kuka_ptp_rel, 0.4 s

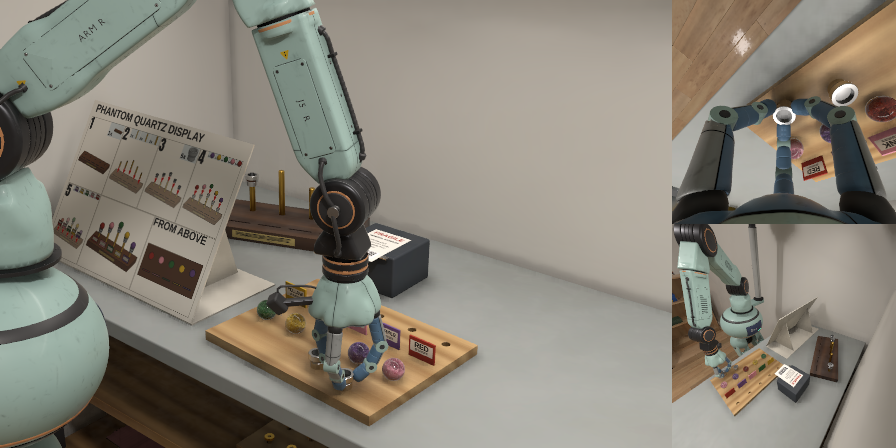R joints 55 41 115 18 20 -91, 227 -368 40, 0 0 -100, 94 34 0, 21, tips 0 -19 146, 16 9 145, -16 9 145. Torso joints 282. Base. Camera -584 -999 683, 72 58 -38, 63 -78 1

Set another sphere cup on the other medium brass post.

PTP_REL {A1 -1.71, A2 -3.69, A3 0.68, A4 -2.47, A5 2.67, A6 4.31}
GRIP(4.8)
SET_thumb({thumb_x 0.0, thumb_y 6.2, thumb_z -5.1})
SET_index({index_x -6.8, index_y -4.4, index_z -6.5})
SET_middle({middle_x 7.3, middle_y -2.4, middle_z -5.9})
